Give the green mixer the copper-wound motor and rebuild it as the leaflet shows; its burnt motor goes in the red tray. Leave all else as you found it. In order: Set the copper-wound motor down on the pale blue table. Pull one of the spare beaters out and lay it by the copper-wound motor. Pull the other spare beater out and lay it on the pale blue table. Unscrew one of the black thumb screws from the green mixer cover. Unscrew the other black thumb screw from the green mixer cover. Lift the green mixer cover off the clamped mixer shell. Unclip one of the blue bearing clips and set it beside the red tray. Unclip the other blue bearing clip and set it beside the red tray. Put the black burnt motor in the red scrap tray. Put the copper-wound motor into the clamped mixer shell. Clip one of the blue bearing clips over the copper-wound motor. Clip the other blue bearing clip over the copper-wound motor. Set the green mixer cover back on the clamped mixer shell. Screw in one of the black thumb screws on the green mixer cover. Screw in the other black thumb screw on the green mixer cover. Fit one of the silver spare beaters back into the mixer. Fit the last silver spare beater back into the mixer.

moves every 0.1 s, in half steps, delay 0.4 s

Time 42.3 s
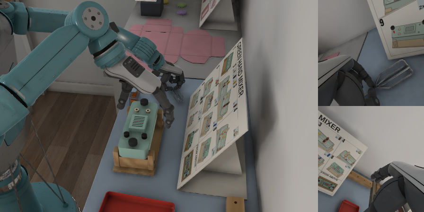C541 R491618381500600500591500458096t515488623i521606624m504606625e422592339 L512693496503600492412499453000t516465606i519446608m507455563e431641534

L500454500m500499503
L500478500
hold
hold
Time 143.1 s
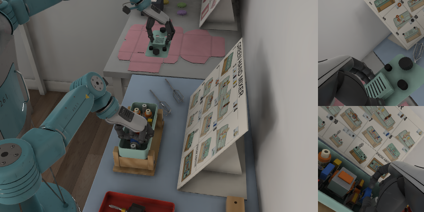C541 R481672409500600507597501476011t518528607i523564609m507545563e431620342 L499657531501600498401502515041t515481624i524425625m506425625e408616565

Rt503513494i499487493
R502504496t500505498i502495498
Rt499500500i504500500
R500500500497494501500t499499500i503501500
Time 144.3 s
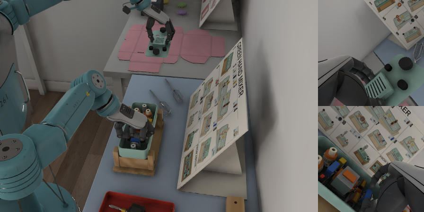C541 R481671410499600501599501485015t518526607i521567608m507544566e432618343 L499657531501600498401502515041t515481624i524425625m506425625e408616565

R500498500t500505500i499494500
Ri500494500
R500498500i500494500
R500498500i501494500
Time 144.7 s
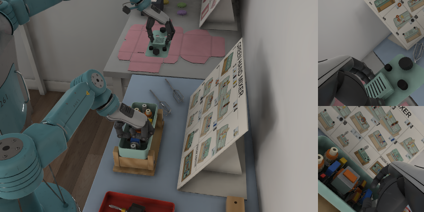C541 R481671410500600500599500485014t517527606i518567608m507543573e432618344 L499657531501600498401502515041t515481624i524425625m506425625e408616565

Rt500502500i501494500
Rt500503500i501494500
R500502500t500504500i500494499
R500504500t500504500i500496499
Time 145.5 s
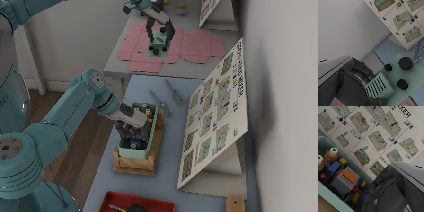C541 R481670410500600500599500485000t517535607i519553608m507544574e432617344 L499657531501600498401502515041t515481624i524425625m506425625e408616565

R498522499
R499526497t501502498i501497498
R499530497t502508495i502491495m500500497
R499532497t503514491i503486491
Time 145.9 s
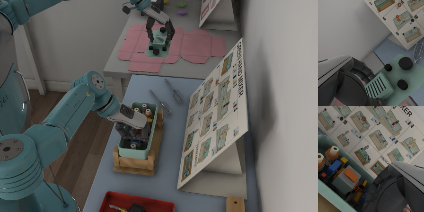C541 R481672410500600500599500485000t517539606i519552608m507544574e432618344 L499657531502600498401502515041t515481624i524425625m506425625e408616565

Rt503516491i503485491m500500497
Rm500500497
Rm500500497
R498530495m500500497
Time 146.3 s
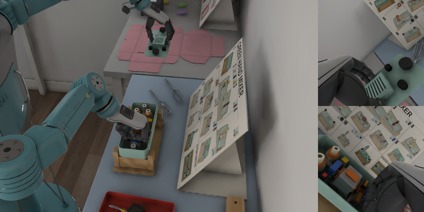C541 R481673410501600501599499485000t517540604i520551606m507544572e432619344 L499657531502600498401502515041t515481624i524425625m506425625e408616565

Rm500500497
R497532497m500500497
R498534495m500500497
Rm500500497
Rm500501498
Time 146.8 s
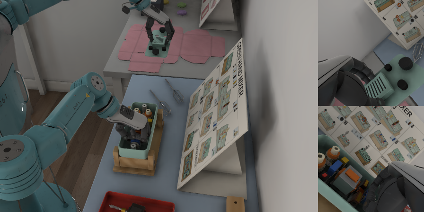C541 R481673410501600501599499485000t517540604i520550605m507544568e432619344 L499657531502600498401502515041t515481624i524425625m506425625e408617565

Ri503486492m500501498
hold
hold
Lt506461486i499519496
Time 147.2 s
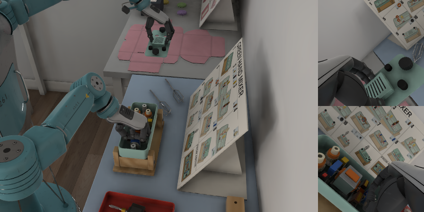C541 R481673410502600501599498485000t517540604i520550605m507544564e432619344 L499657531502600498401502515041t515481624i524425625m506425625e408616565

hold
Lt505461486m498520493
Lt502461486
Lt500461485
hold
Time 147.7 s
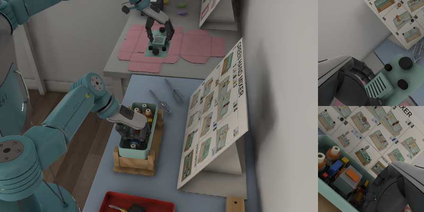C541 R481673410502600501599498486000t517540604i520550605m507545563e432619344 L499657531502600498401502515041t517481624i525424626m507425625e408617565

hold
hold
hold
hold
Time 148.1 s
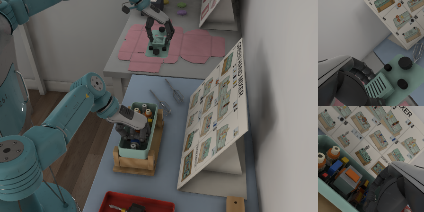C541 R481673410502600501599498486000t517540604i520550605m507545563e432619344 L499657531502600498401502515041t515481624i525424626m505425625e408616565

hold
L507504499
hold
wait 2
R498510495t502514493i502488493m500500501 L502500475
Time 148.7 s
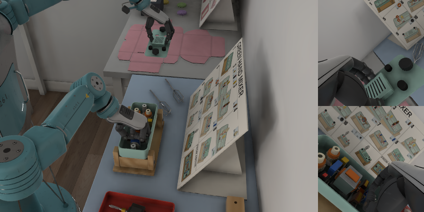C541 R481673410502600501599498486000t517540604i520550605m507545563e432619344 L499657531502600498401502515041t514481624i525425626m505425625e408616565

R498484495t501502499i500501499m500498503 L497500449
R497454490499498502500t499487503i497518502m499500507e493470491 L490500423
R497428481500492500500t498479503i496525502m499499510 L484498405
R495436453500476500500t499481503 L484500396e530486473
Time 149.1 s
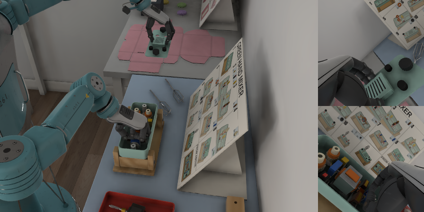C541 R481673410501600501599499486000t517540604i520550605m507545563e432619344 L499657531502600497401502515041t514481624i525425626m505425625e409617565

R494452424500462500500t500488501 L484502394
R492460408500456500500t500495499 L485500393
R490460412500458500500 L484500394498500499500
R494470431500466500500t500500499 L484502394
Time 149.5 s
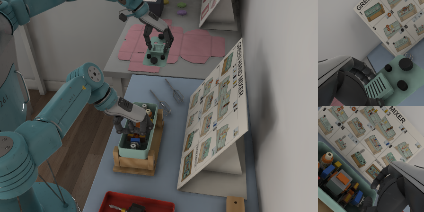C541 R480662407500600500600500490017t516525608i517570608m506543572e430614342 L497657513502600497401502515041t514481624i525425626m505425625e413616562

R496480451500476500500 L484502394e544490444
R498490473 L484500394e545488436
R499496491499496502500 L484500394e542490433
L484500396e540494428
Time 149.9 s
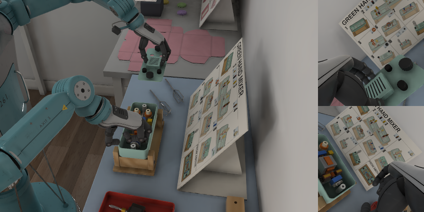C541 R479653389500600500598500520027t516518607i516576608m506543574e415613325 L494657491502600497401502515041t514481624i525425626m505425625e421614554

R502502501500500500500 L484500396e536492422
R500502500 L484500394e533496418
L484500394e529496412
L484500394498500499500e523496410
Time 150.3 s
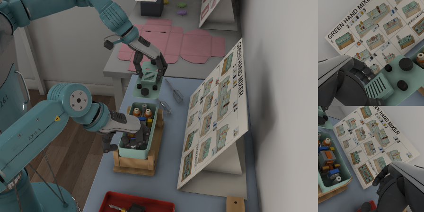C541 R478651384500600500596500528026t516519607i516576608m506543574e409614321 L490657468502600497401502515041t514481624i525425626m505425625e430612541

L484498394e518496408
L485502403e513500410
L487504415e506502421
L492514445e503504445
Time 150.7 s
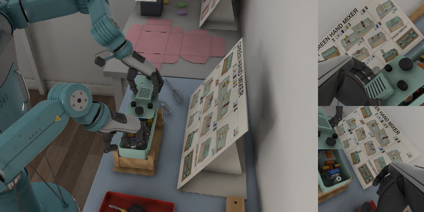C541 R478652384500600500596500528026t516519607i516576608m506543574e409613321 L487657446502600497401502515041t514481624i525425626m505425625e437611523

L496524473e502512475
L499522491
L500514500
L499508502
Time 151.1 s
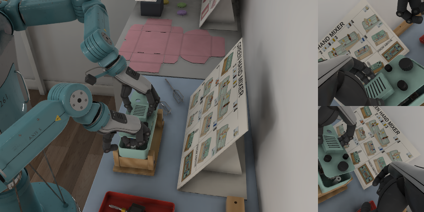C541 R478652384500600500596500528026t516519607i516576608m506543574e409613321 L484658426502600496401502515041t514481624i525425626m505425625e440611505

hold
L500502500
hold
hold
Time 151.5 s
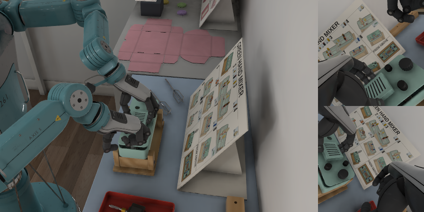C541 R478652384500600500596500528026t516519607i516576608m506543574e409613321 L484662424502600496401503515041t514481624i525425626m505425625e440613502

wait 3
L497498501
hold
L499498502
hold
hold
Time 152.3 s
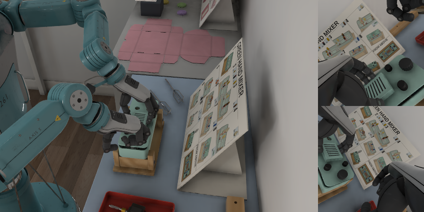C541 R478652384500600500596500528026t516519607i516576608m506543574e409613321 L484662424502600496401503515041t514481624i525425626m505425625e440613502

L498496499500498500500
L499494497
L499498497
L500504500
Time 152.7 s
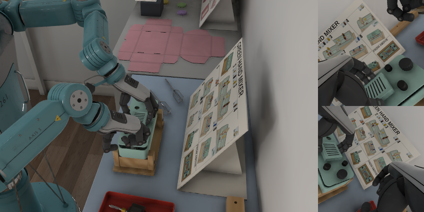C541 R478652384500600500596500528026t516519607i516576608m506543574e409613321 L483662425502600496401503515041t514481624i525425626m505425625e440613502

hold
L500504500
hold
hold
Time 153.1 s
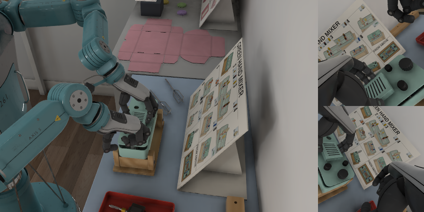C541 R478652384500600500596500528026t516519607i516576608m506543574e409613321 L483662424502600496401503514041t514481624i525425626m505425625e440613502

hold
L500500500
L500502500
L500504500
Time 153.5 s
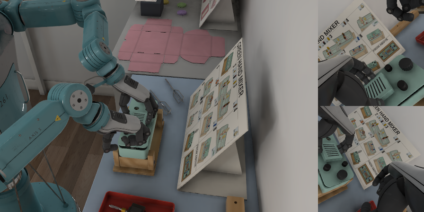C541 R478652384500600500596500528026t516519607i516576608m506543574e409613321 L483663424502600496401503514041t514481624i525425626m505425625e440613502

L500504500
hold
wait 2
L500502500
L500504500
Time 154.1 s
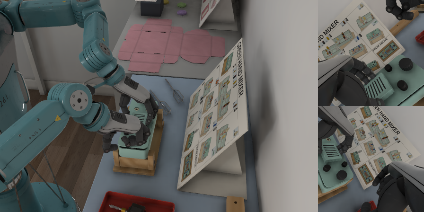C541 R478652384500600500596500528026t516519607i516576608m506543574e409613321 L483663424502600496401503514041t514481624i525425626m505425625e440614502

L500504500
hold
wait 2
L500504500
L500506500
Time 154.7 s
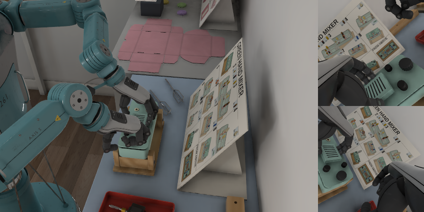C541 R478652384500600500596500528026t516519607i516576608m506543574e409613321 L483664424502600496401503514041t514481624i525425626m505425625e440614502

L500508500
L500506500
hold
hold
hold
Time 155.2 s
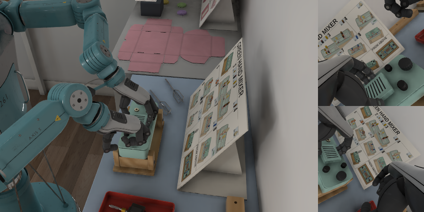C541 R478652384500600500596500528026t516519607i516576608m506543574e409613321 L483665424502600496401503514041t514481624i525425626m505425625e440615502

Rt500498504i500503505m500500505
Rt501491513i501513514m499504523
Rt502480516i503523515m499527543
Rt500474511i505523509m500552543
Rt499480503i505511503m501555525
Rt498490499i505505500m501534506
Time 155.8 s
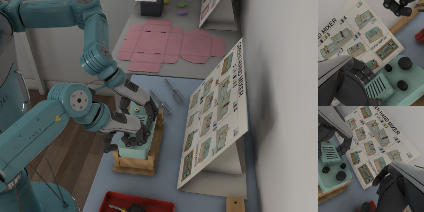C541 R478652384500600500596500528027t516518608i516577610m506543575e409613321 L483666424502600496401503514041t514481624i525425626m505425625e440615502

Rt498496499m501516500
hold
L500502500t505468490i499515497m500516495
Lt502487498i500506500m500506499
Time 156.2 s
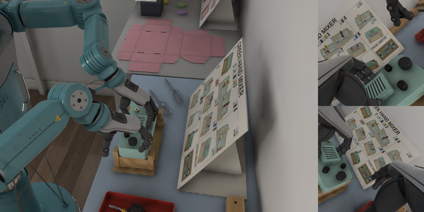C541 R478652384500600500596500528090t517492624i521604625m505590626e409613321 L483666424502600496401503514041t514481624i525425626m505425625e440615502

Lt500501500i500499500m500499500
Lt499501500i500499500
Lt499501500i500498500m500499500
Lt500501500i500498500m500498500
Lt500505500i500495500m500495500
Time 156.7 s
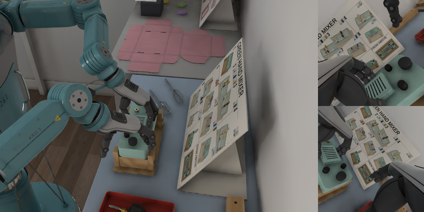C541 R478652384500600500596500528096t515488623i524605625m506606626e409613321 L483666424503600496401503514043t515482624i525424626m505424626e440615502

Li499497500m501495500
Li499500500m501498500
Li499502499m501502499
Lt501500500
Lm501502500
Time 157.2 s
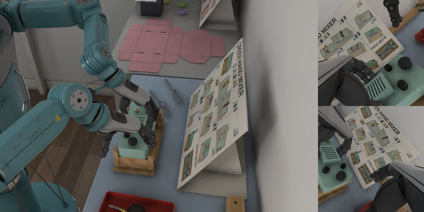C541 R478652384500600500596500528096t515488623i524605625m506606626e409613321 L483666424502600496401503514051t515486624i525419626m505419626e440615501

hold
Rt500502501i500498501m500498500 L500498500t501499500
Rt500507502i500492501m500493500 L500480500
R501502503500502500500t500512501i500488500m500489499 L500458504t500498500
R501506520500512500500t500512501i500489500m500489500 L503456525502508501500
R502514544499528502500t500510500i500490500m500489500 L509468553504520502500
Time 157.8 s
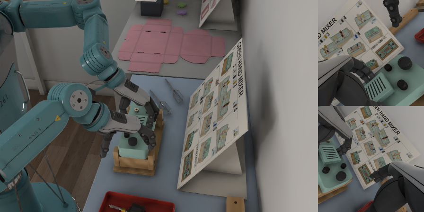C541 R478652384500600500596500528096t515488623i524604625m506606626e409613321 L483666424502600496401503514052t515488624i524421625m507420625e440615501

R505520567500542500500i500489500m500488500e561486553 L515484581504530502500e492490589
R506524580500550500500i500490500m500488500 L516496595504536502500e485498600
R505530569500544500500t500502498i500491500m500489500 L512510578503530503500
R502536548500532500500t500508499i500495500m500495500 L509524553503520503500
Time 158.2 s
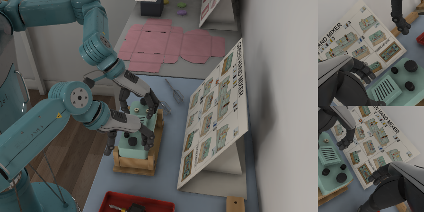C541 R478653387500600500598500522078t515499625i524591626m506594625e411613322 L483658428502600497402502518050t515486624i524421625m507421625e440612504

R502540522500518500500t500511500i500497500m500496500 L505534526
R501540507t500502500i500498499 L501536507
R499528502t501510499i500493499m500493498 L500526500500500500500
Rt500503500i501500500m500499500
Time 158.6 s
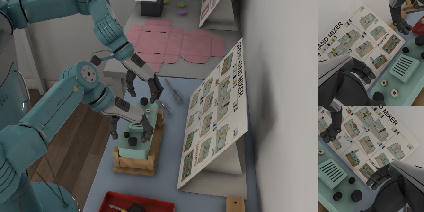C541 R479658402499600500600501490058t515506624i523578626m506579626e424611335 L486659445500600499408500539050t515486624i524421625m507421625e438612522

Rt500503500i500501500m500499500
Ri500503500m500503500
R503498499t500502500i500498500m500498500 L502500501t500498500i500502500m500502500
R517496505499500497500t500505500i500496500m500496500 L517498500t500495500i500505500m500505500
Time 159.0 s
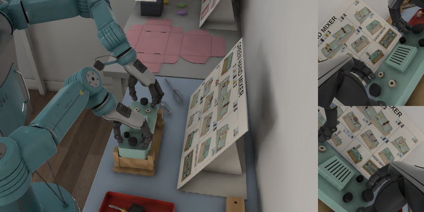C541 R480665404499600500599501485043t515516624i524573625m506574624e428615338 L487665447500600500409500542050t515486624i524421625m507421625e437616526

R534496512t500505500i500496500 L533496503m500505500
R537498511t500505500i500497500 L538498502t500496500i500504500m500505500
R530498506t500507499i500498500m500498500 L531500498t500501500i500504500m500505500
R526498493t501521496i499493499m500493498 L524500488t500497500i499500500m500501500
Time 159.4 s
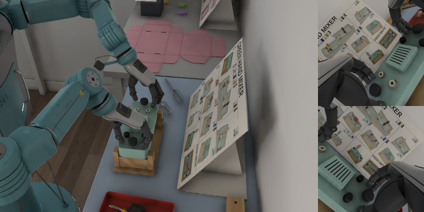C541 R480665403499600500599501485042t515517624i524574625m506574625e428615338 L487665447500600500409500542048t515485624i524422625m507422625e437616526

R526500485t501532491i499488497m500488496 L519500480t502484498i499504499m500505498
R517500474t500533489i499487496m500487495 L509500473t504468494i499511498m499511496
R506502474500498500500t497489503i501506502m500506503 L497500471t507458487i498518496m499516494
R494500478i501511503m500511504 L486500475t507470489i499516496m499514495
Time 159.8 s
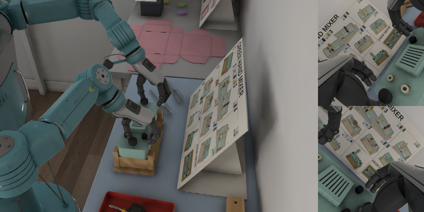C541 R486664406500600500599500485038t517517625i524570625m506570625e431615342 L494664447499600500409499541044t514487624i524428625m507428625e438617523

R485500483 L482500486t500518505i501491502m501490504e500490496
R480502490 L478500495t498527509
R473502498t499489501 L477500504
R472502510t499487502 L480500513t499512503
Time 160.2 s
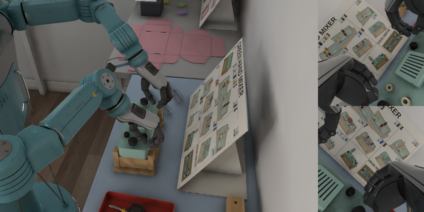C541 R489664401500600500599500485013t517537621i523564624m506564624e430615340 L495664442500600500409500542000t516452616i522441622m506442620e439617518

R477502521t501486502 L484502524t497513502
R487502527t503489501e510494513 L496502531t495514502
R499502530e514492519 L508502533t493512501
R511500526t505499500 L519504527t490508501
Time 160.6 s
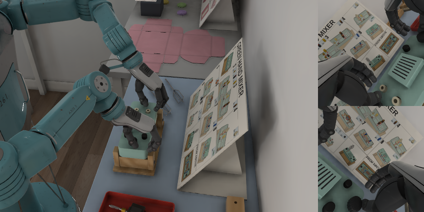C541 R486664399500600500599500485026t513529623i524570625m506570625e427615337 L491664441500600500409500542022t518467622i523430625m507430625e439615519

R518500518t504503500 L527502518t489501500
R523500507t503505500 L525500502t493496499
R524502495t501507500 L521500491t497494499
R519500486t499508500 L516500483t502493500
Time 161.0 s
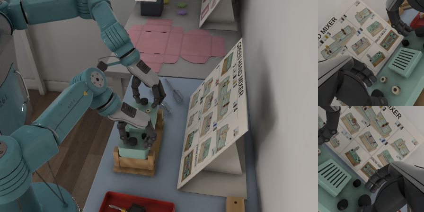C541 R483664404500600500599500486041t514515625i524570625m506570625e429614339 L490664446500600500409500541040t519485625i524430625m507429625e438616523

R515500478t496510499 L509500478t505493500
R507502473t494510499 L498500473t507493500
R498502467t492509499 L487502473t509494500
R484504470t490504500 L477502478t510497500
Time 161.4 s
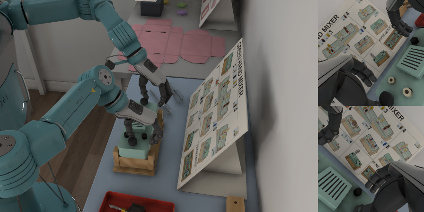C541 R488664405500600500599500486040t521515625i524570625m506570625e431614342 L495664447500600500409500541038t509482624i524430625m507429625e438616522

R476504479t488498500 L470502488t510503501
R472504495t490493501 L471504503t508508502e497492514
R473504508t493490501 L479504515t504510502
R480502518t498491501 L488502523t499509501
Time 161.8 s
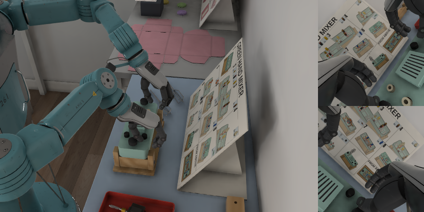C541 R489664401500600500599500485024t522531623i524570625m506570625e429615340 L495664442500600500409500542025t510470623i524430625m507429625e439617518

R488500523t501492501 L496502526t496508501
R501500524t504495501 L507500526t494506501
R509500525t507498501 L518500525
R518500518t509501501 L526502517t491499500
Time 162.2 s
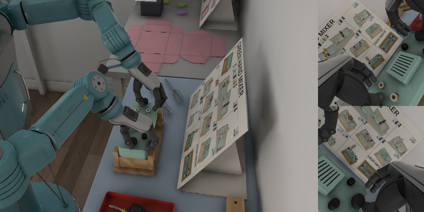C541 R484665400500600500599500485029t508527623i524570625m506570625e427615337 L490664442500600500409500542030t522474624i524430625m507429625e439615520

R526500511t510505500 L529502508t490494499
R529500499t508510500 L526502493t491489498
R527500487t505513499e500494500 L522500483t495487498
R518500477t500514499 L510500476t500487499
